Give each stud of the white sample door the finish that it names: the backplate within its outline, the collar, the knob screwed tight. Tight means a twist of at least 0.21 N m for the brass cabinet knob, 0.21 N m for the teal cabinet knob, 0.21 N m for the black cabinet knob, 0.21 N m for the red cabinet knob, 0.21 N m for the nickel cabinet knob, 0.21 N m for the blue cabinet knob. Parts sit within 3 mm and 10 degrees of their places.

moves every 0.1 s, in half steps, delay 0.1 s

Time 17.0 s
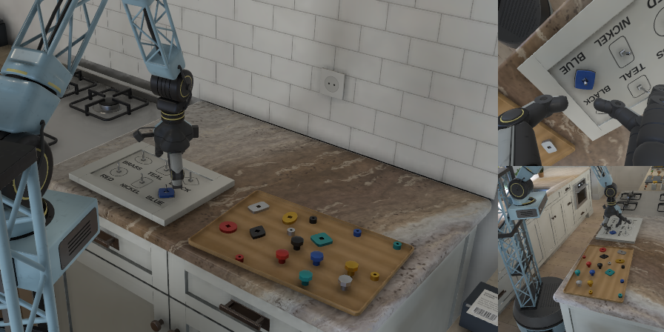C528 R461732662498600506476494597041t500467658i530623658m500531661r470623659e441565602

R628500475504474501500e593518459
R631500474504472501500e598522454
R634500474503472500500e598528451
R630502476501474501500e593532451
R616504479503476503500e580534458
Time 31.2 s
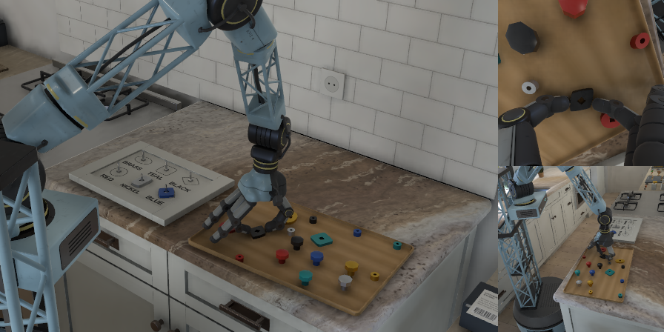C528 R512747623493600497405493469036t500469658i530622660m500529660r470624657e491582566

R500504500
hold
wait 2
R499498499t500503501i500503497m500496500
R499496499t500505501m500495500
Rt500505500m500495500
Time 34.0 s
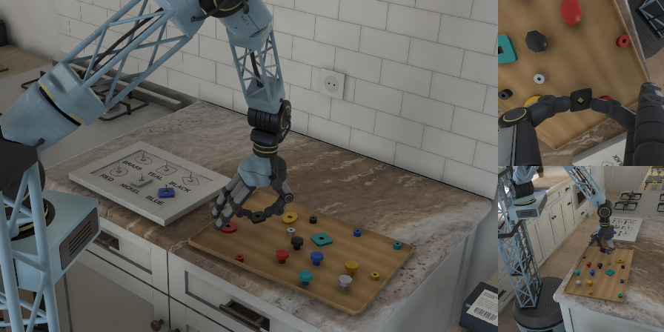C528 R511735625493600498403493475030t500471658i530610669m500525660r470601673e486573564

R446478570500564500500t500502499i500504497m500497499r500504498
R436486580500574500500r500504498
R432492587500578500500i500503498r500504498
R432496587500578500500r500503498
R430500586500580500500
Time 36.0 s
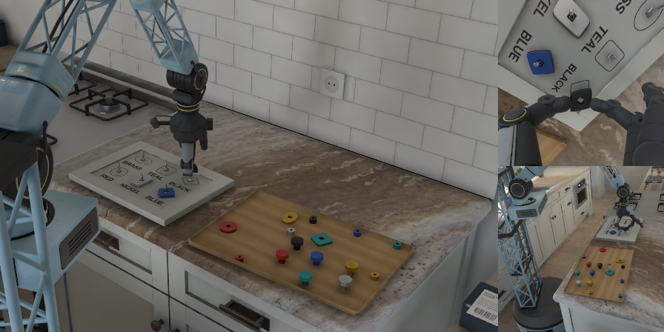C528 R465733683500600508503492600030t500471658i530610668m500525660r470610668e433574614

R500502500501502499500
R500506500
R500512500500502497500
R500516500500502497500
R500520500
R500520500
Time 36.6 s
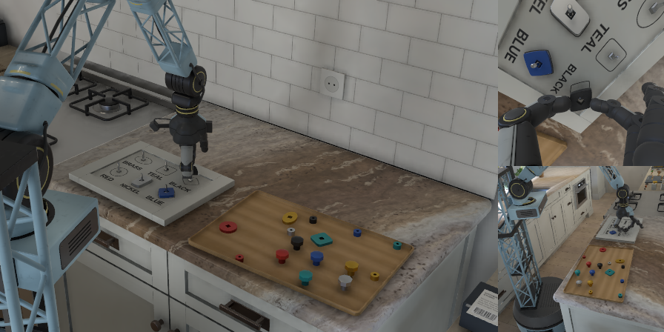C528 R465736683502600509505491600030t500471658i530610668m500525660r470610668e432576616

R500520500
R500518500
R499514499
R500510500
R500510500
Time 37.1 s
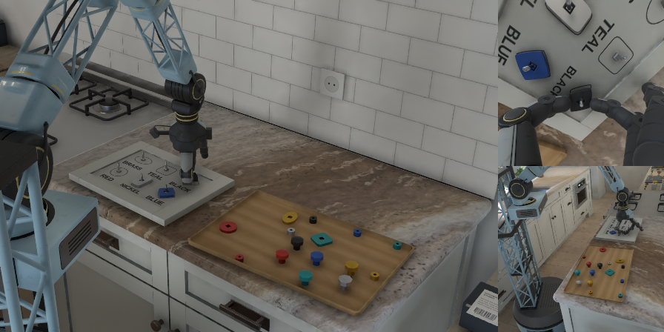C528 R465741683502600509505491600030t500471658i530610668m500525660r470610668e433579617

R500508500
R500506500
R499504499
hold
hold
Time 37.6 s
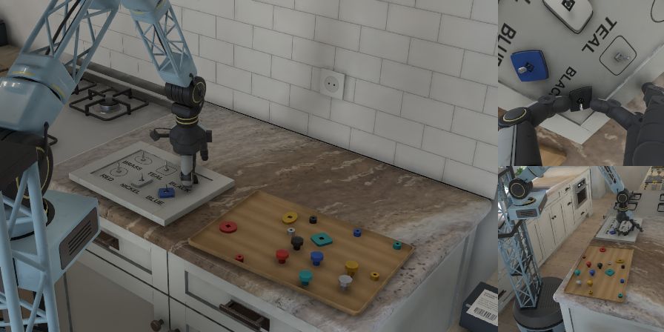C528 R465743683502600509505491599030t500472658i530610668m500525660r470610668e434580618

hold
Rt500501500m500498500
R500498500t500499500m500499500
Rm500501500
hold
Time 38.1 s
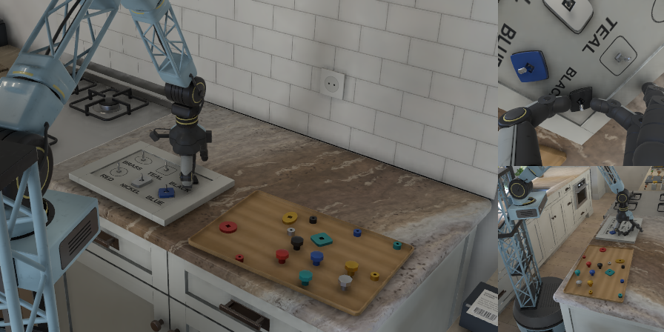C528 R465743683502600509505491600030t500472658i530610668m500525660r470610668e434580618

Rt500497500i500505497m500504500r500505497
Ri500509494m500504500r500510493
Ri500511492r500511492
R500498500t500499500i500509493m500501500r500509493
R500490500t500497501i500506495m500503500r500506495
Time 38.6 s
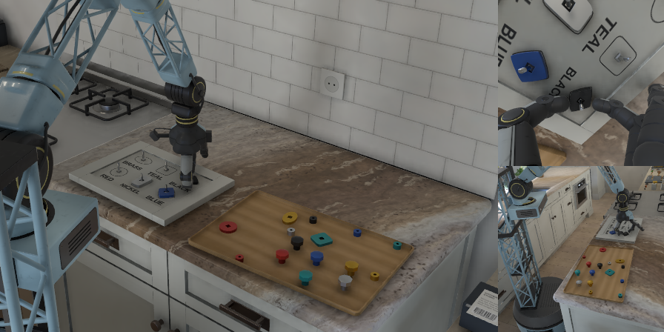C528 R465742683502600509505491600037t500469657i530621660m500529660r470621661e434579618

R501480499t500496501m500504500
R501462499r500502498
R501450499i500501499
R503454494t500499500
R508470483500502500500r500503498
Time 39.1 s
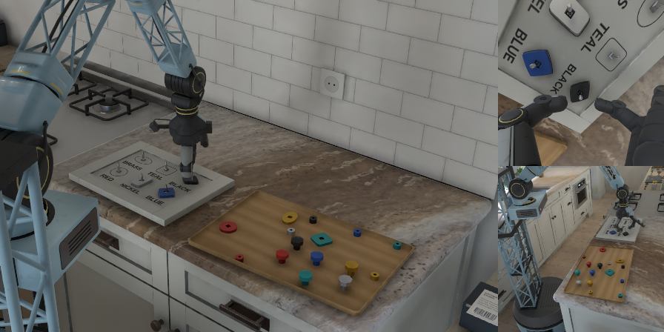C528 R465733682502600509505491599044t500465658i530624657m500533660r470622659e432573614

R522486457500504500500
R536494432499506501500r500502498
R547498406499510501500
R554500393499510501500
R558500386499512501500
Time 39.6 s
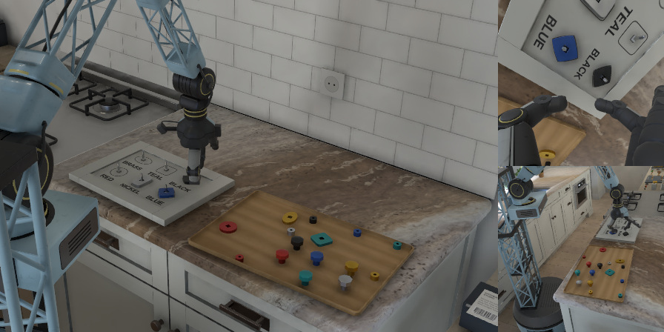C528 R474732664502600508511491599044t500465658i530624657m500533660r470625657e439567605

R558500386499512501500
R557500385499510501500
R554502388499510501500
R551504399499510501500
R543508416499508501500
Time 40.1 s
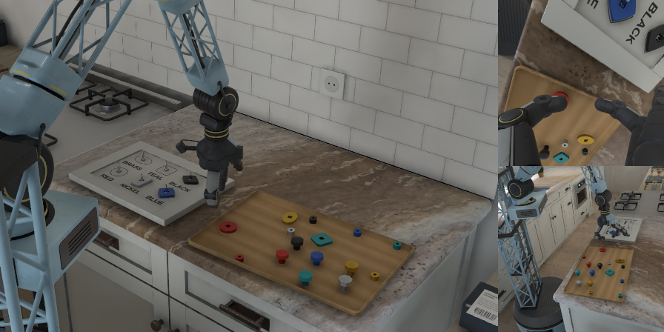C528 R489732636502600508520492598044t500465658i530624657m500533660r470625657e452561590

R529518445499506501500
R515524470
R506524489
R500516497
hold
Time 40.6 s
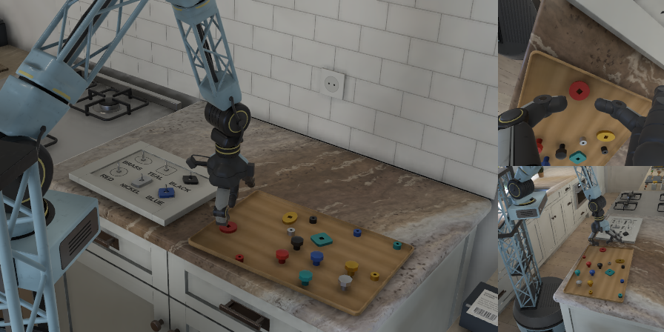C528 R493737628501600507523492597044t500465658i530624657m500533660r470625657e459564588

hold
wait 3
R500504500
R501510499
R501522499
R501532499
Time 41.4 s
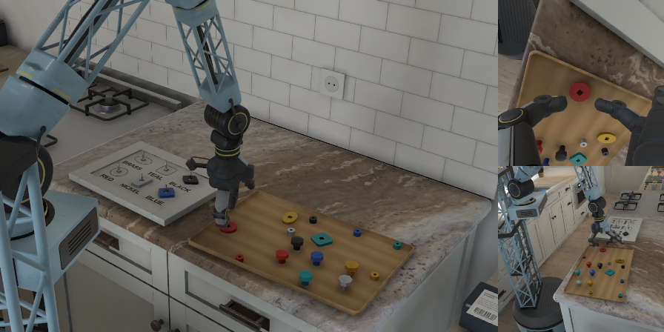C528 R493738628502600507523493597044t500465658i530624657m500533660r470625657e460565589

R500536500
R501534501
R500526500
R500516500
R499508499
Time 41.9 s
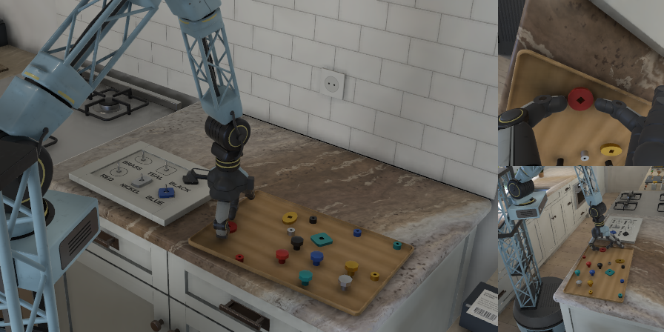C528 R493746628501600507523493597044t500465658i530624657m500533660r470625657e463571592

hold
R500502500t500499500
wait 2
R500498500t500503501m500498500
Rt500506501m500495500
R500498500t500506500
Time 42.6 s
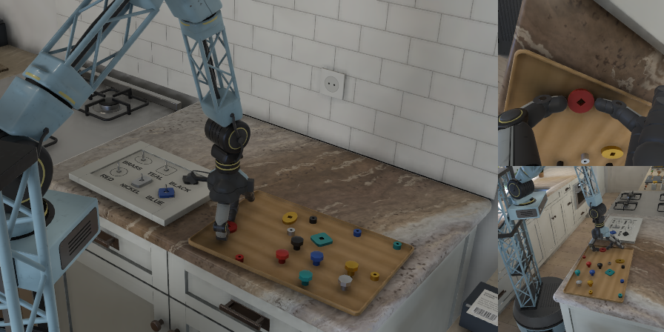C528 R493747628502600507523493597043t500466658i530624657m500532660r470625657e463571592

Rt500502500m500495500
Rt500501499i500499501m500497499r500499501
Rt500502498i500494505m500495497r500493506
Ri500493506
R500498500t500504498i500493506m500495498r500493506
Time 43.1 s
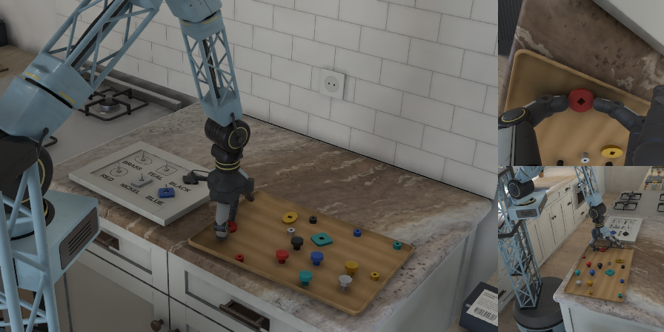C528 R493747628502600507523492597038t500468658i530620661m500530660r470620661e463571591

R500494500i500492506r500492506
R500486500t500503499i500492506r500492506
R500474500i500492505r500492506
R500466500i500493505r500492505
R500462500i500494504
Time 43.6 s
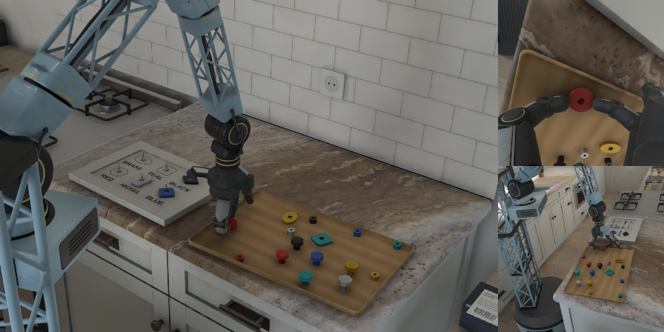C528 R493742628502600507523492597037t500469658i530609669m500529660r470610669e461567590

R501464499i500494504r500497502
R501474499i500497501r500496502
R500484500
Ri500499500r500498501
Ri500496502r500497501
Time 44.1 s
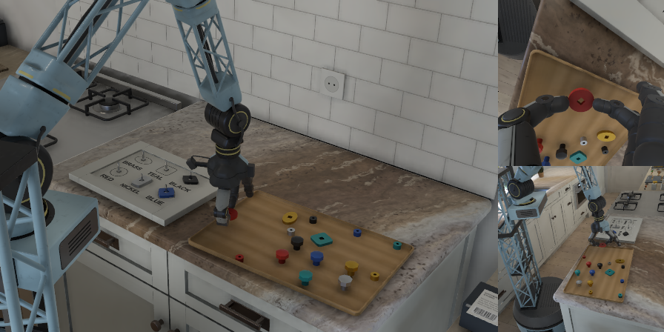C528 R493736628502600507523492597037t500469658i530604671m500529660r470603672e459563587

R500498500
hold
hold
hold
R493496504500504500500m500496499e483498512
R483490514499508501500i500502499r500502499e471494519
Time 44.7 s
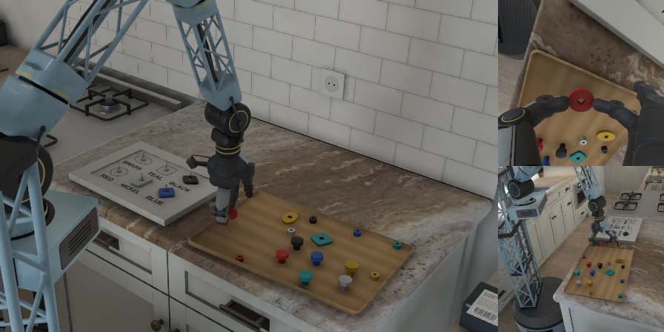C528 R493736628502600507523493597037t500469658i530600674m500529660r470601673e457563588

R459482533497516500500t500502499i500503498m500497499r500503498e448488530
R441476549499526499500i500505497r500504498
R423478564499534499500i500505497r500505498e424488540
R413486572497538500500i500504498r500504498e431494539
R410494575497538500500i500504498r500503498e440502536
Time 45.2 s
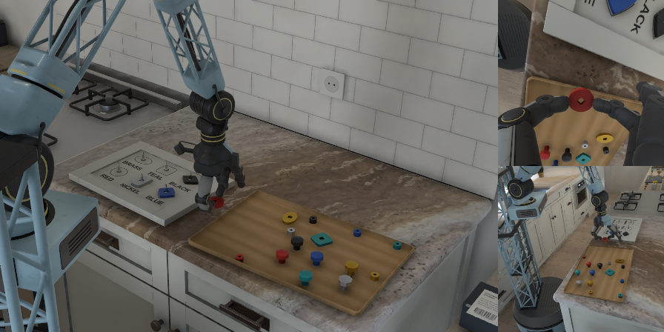C528 R480732639503600506543494590037t500469658i530605671m500529660r470606671e442560596

R412498573499538501500r500502498e438506537
R410498575499540501500i500502499r500503498e427508543
R409498576500540500500
R408500577500540500500i500501499
R405500577500542500500
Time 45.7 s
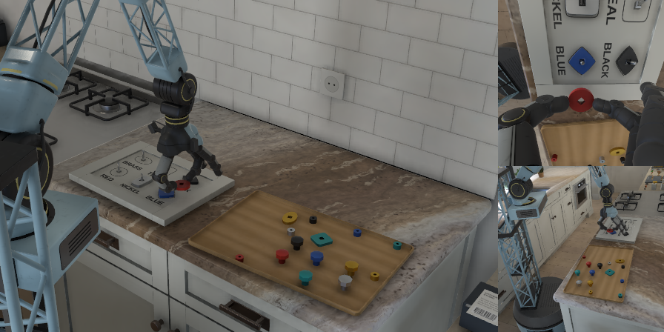C528 R457731658503600503572495570037t500469658i530609669m500529660r470609668e422563608

R405498580499544501500
R400500582499544501500
R401500585501544501500
R401500585501544501500
R402500580501544501500
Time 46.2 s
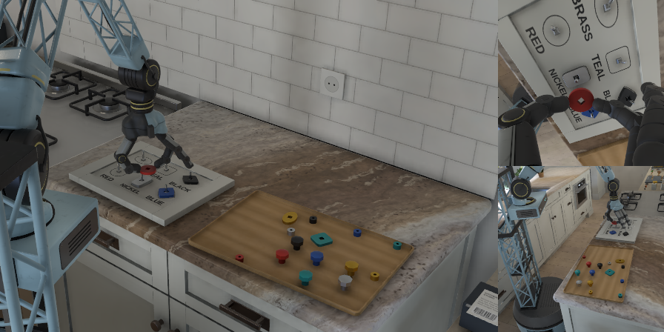C528 R431731678503600501593497537037t500469658i530609668m500529660r470610668e398570618

R412502573500538500500
R427504560500532500500
R454510539501520501500
R475512520501510501500
R493510507501504501500
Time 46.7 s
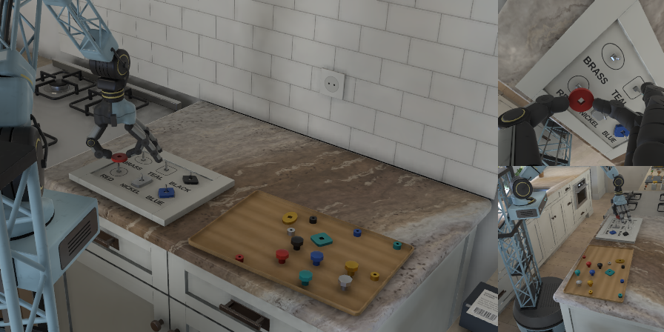C528 R413733693502600500600498510037t500469658i530609668m500529660r470610668e383578623

R499506501
hold
hold
hold
hold
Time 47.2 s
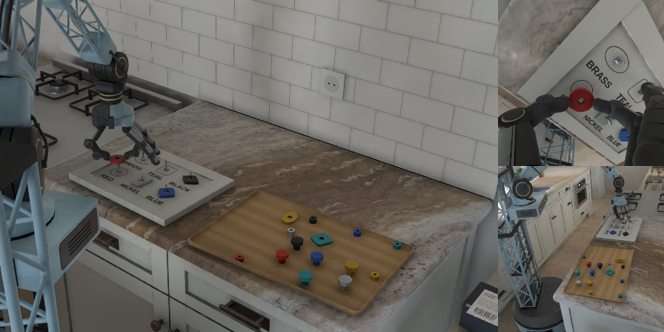C528 R412734694501600500600499509037t500469658i530609668m500529660r470610668e384578623

hold
R503502500
R503504500500502500500
R503508500
R501514499
R501520499
R501522499
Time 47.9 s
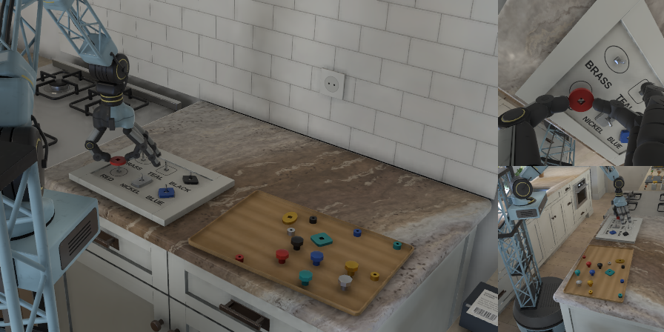C528 R413736694501600500600499508037t500469658i530609668m500529660r470610668e384580625

R500520500
R500516500
R500514500
R500512500
R500510500
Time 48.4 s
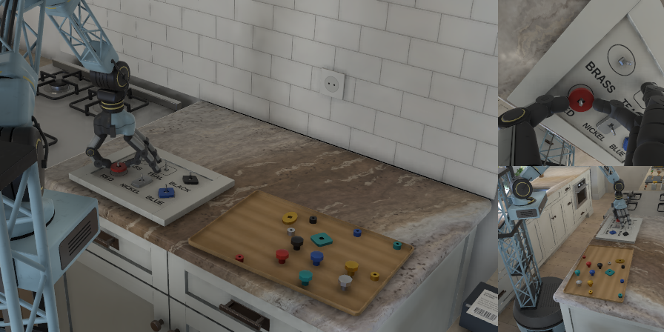C528 R413741694501600500600499508037t500469658i530609668m500529660r470610668e385583627

R500508500
R500506500
hold
R500500500
hold
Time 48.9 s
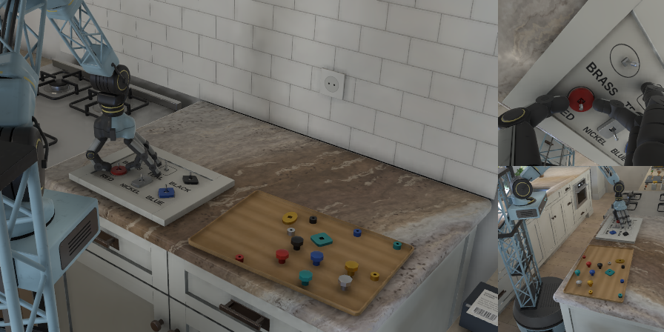C528 R413743694501600500600499508037t500469658i530610668m500529660r470610668e385584627

hold
Rt500501500m500499500
R500498500t500500499m500499500
Rt500499500m500501500
R500498500
Rt500498500m500502500
Rt500496500i500506496m500503500r500506496
Ri500510493m500503500r500510493
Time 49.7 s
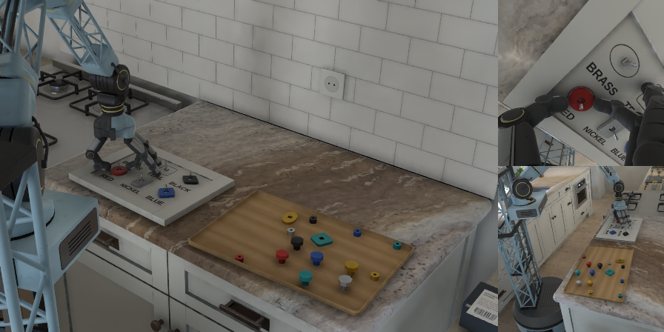C528 R413743694501600500600499508041t500467657i530610668m500531660r470610668e385584627

R501498499i500511492r500512491
R501490499i500509493r500509493
R500478500i500506495r500506495
R500460500
R501448499i500503498r500502498
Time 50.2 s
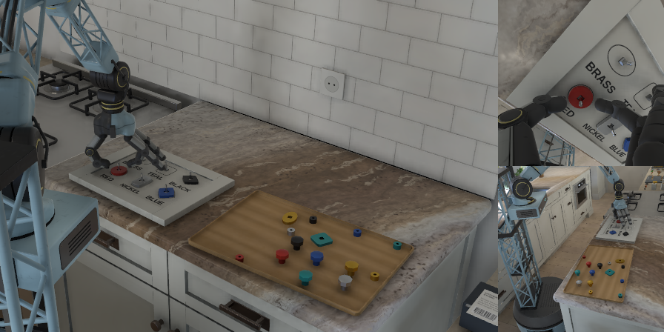C528 R413739694501600500600499508045t500465657i530623658m500533660r470623658e385581625

R508454494499502499500
R521470487499504499500r500501499
R545488474499510499500
R572496461500518500500
R597500444500524500500
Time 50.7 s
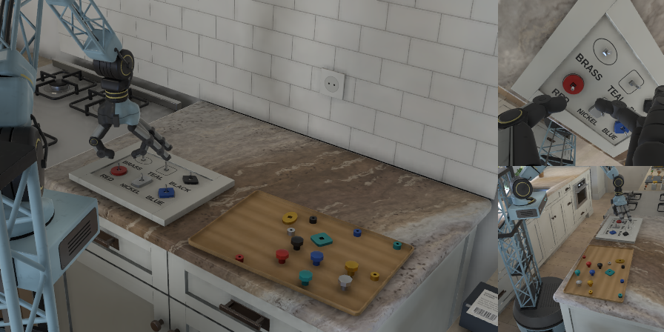C528 R421732689502600500600498500045t500465657i530625657m500533660r470624657e387575622

R611500438500526500500
R615500434499528499500
R615498434499528499500
R615498434500528497500
R615500434500528497500
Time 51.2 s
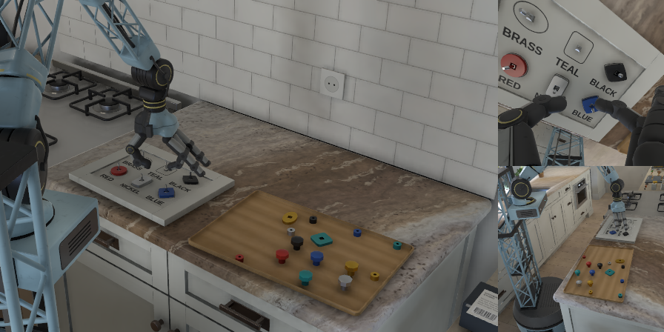C528 R450732673503600499597497476045t500465657i530625657m500533660r470624657e403572619

R615500434499528499500
R615500434499528499500
R617500435499528499500
R615500434499528499500
R615498434499528499500
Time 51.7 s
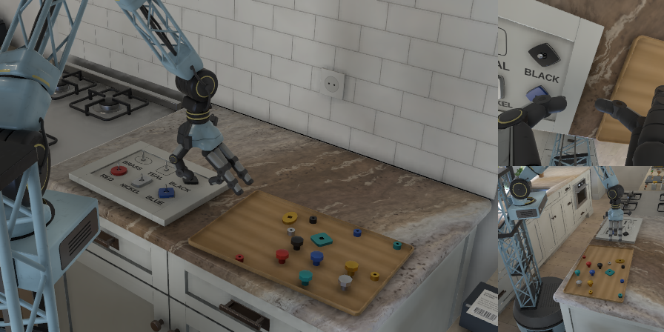C528 R480732656503600498588496453045t500465657i530625657m500533660r470624657e420572617

R615500434500528497500
R615500434500528497500
R615500434499528499500
R615498436499528499500
R615500436499528499500
